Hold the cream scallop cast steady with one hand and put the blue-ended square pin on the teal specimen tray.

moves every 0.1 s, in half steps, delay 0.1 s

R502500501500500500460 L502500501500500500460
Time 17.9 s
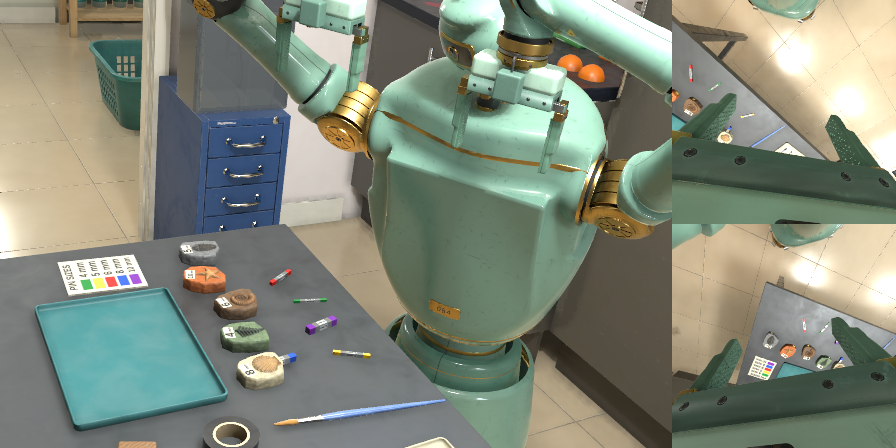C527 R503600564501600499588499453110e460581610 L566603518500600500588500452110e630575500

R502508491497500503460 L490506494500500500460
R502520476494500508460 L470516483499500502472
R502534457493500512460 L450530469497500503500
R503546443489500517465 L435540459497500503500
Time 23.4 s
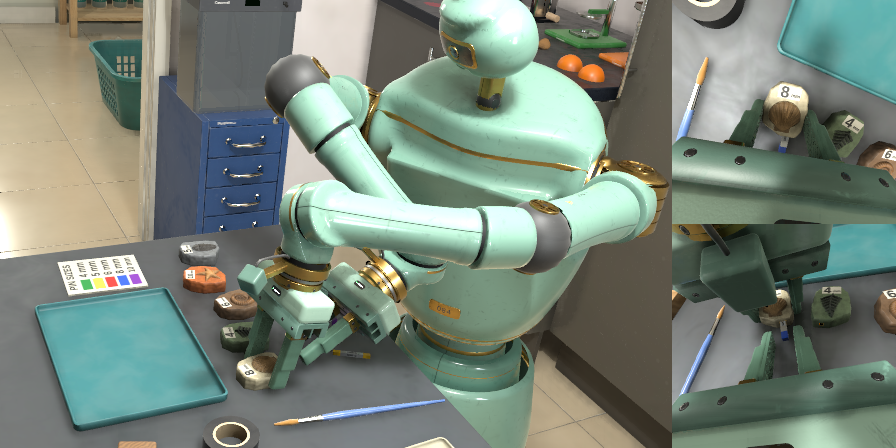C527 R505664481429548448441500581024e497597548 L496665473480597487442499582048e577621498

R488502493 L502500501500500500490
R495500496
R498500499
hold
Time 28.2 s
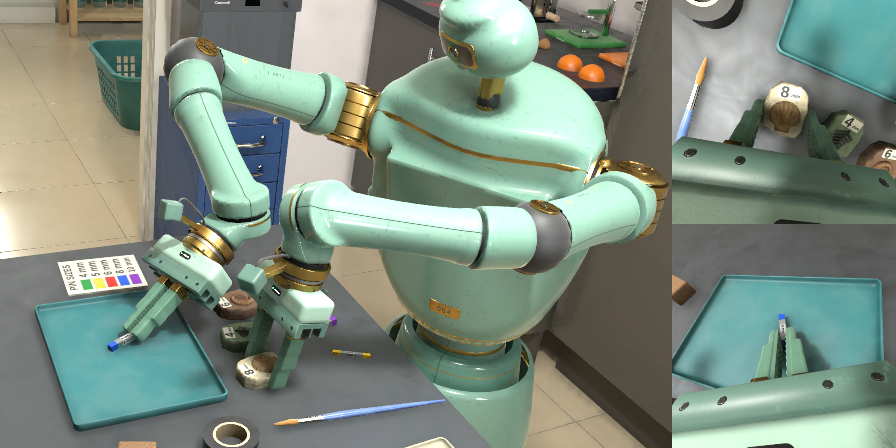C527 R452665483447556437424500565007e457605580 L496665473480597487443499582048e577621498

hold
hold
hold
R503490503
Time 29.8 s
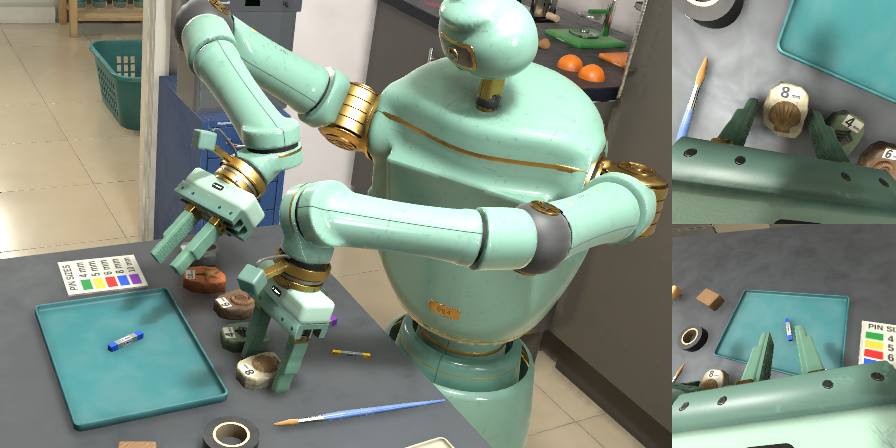C527 R461643492447556437424500565028e458592589 L496666473480597487443499582066e577621498

hold
L502494501
L503482503
L509464502
L523442504
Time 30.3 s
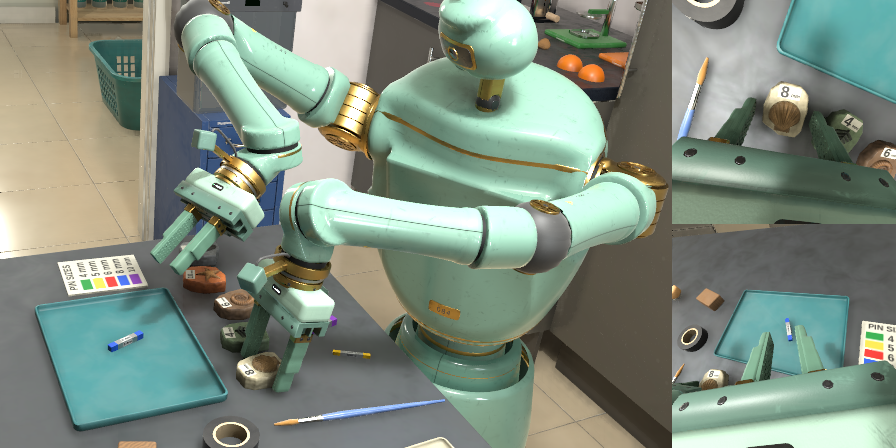C527 R461643492447556437424500565028e458592589 L497664473480597487443499582066e577621498

L540428508
L561430512e556468464
L574442515e570474460
L574456515
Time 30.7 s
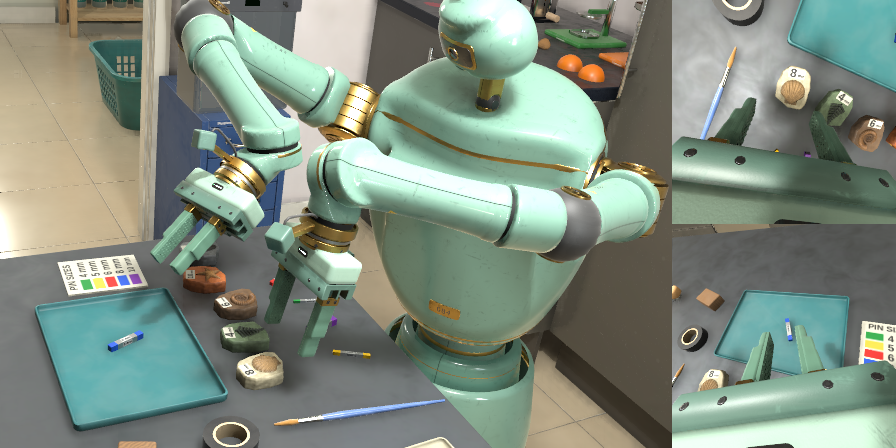C527 R461643492447556437424500565028e458592589 L505651475479597486443499582066e586613493

L559466513
R502500501 L535480508
hold
hold
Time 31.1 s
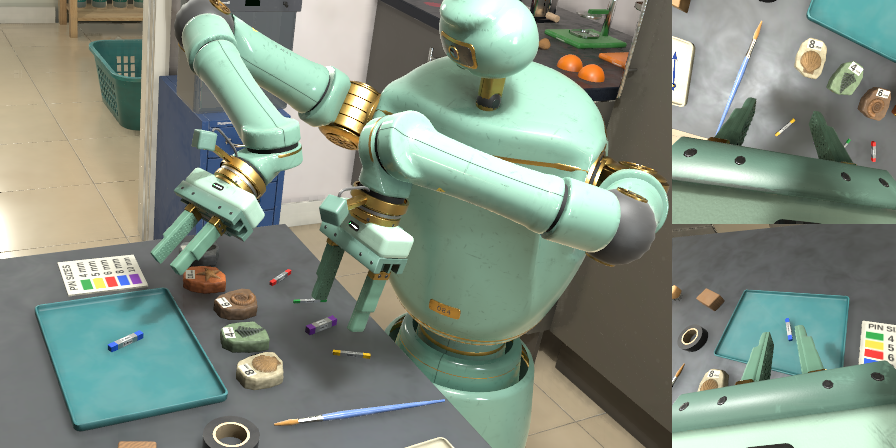C527 R461643492447556437424500565028e458592589 L517643477479597486443499582066e598609487

L502500501
hold
hold
hold
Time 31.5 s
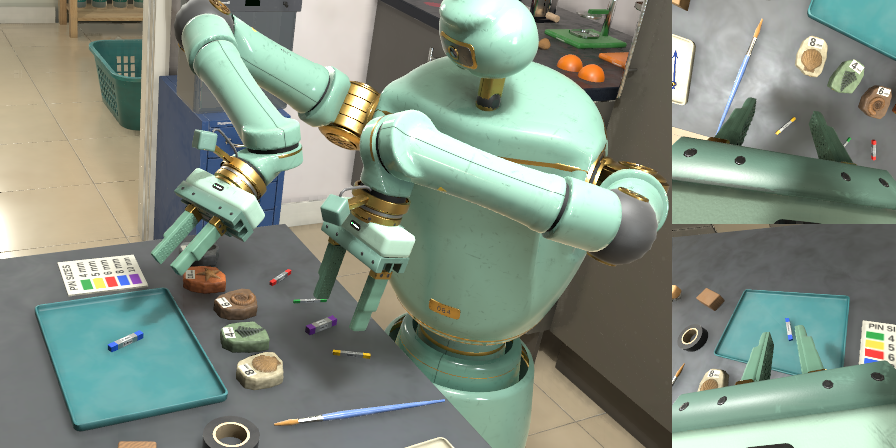C527 R461643492447556437424500565028e458591589 L517643477480597487443499582066e598609487

hold
hold
hold
hold
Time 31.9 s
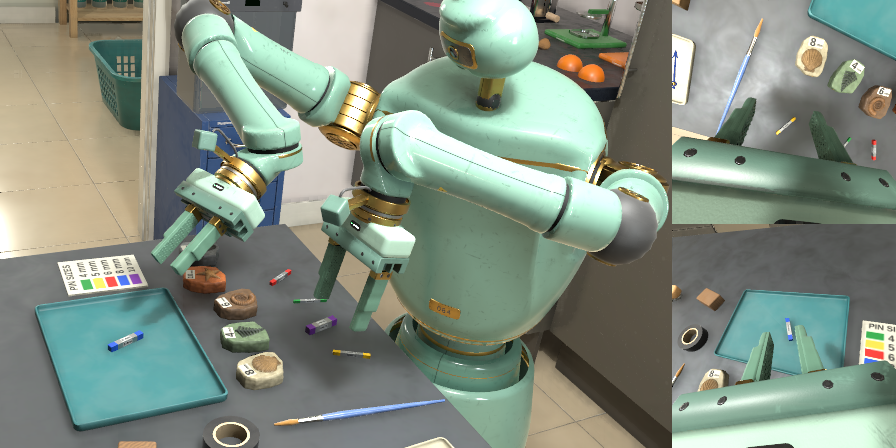C527 R461643492447556437424500565028e458591589 L517643477480597487443499582066e598609487

hold
hold
hold
hold
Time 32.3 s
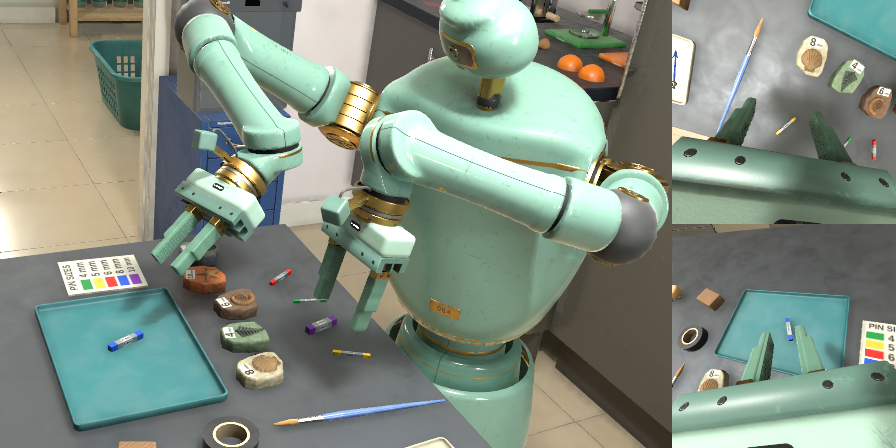C527 R461643492447556437424500565028e458591589 L517643477480597487443499582066e598609487

done
